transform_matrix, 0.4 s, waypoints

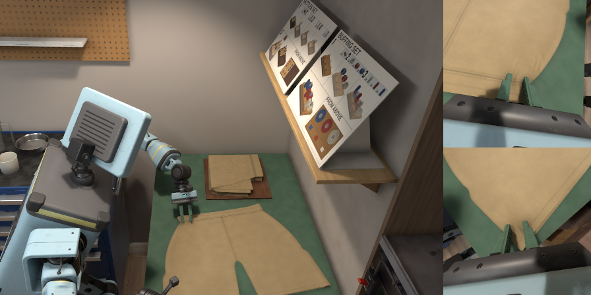R 385 -265 18, 32 45 -84, 81 -58 0, 24. L 482 152 19, 4 -67 -74, -100 -5 -1, 23. Base. Camera 365 -1084 1241, 17 81 -56, 98 -18 4
right matrix: 0.490 0.811 0.319 0.385 0.678 -0.584 0.446 -0.265 0.548 -0.002 -0.836 0.018; gripper: 0.024
left matrix: 0.027 -0.999 0.041 0.482 -0.743 -0.048 -0.668 0.152 0.669 -0.012 -0.743 0.019; gripper: 0.023
base: 0.000 0.000 0.000

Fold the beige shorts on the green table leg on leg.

right matrix: 0.491 0.811 0.316 0.386 0.677 -0.584 0.448 -0.265 0.548 -0.006 -0.836 0.015; gripper: 0.015
left matrix: 0.023 -0.999 0.045 0.487 -0.744 -0.047 -0.666 0.152 0.668 -0.018 -0.744 0.017; gripper: 0.015
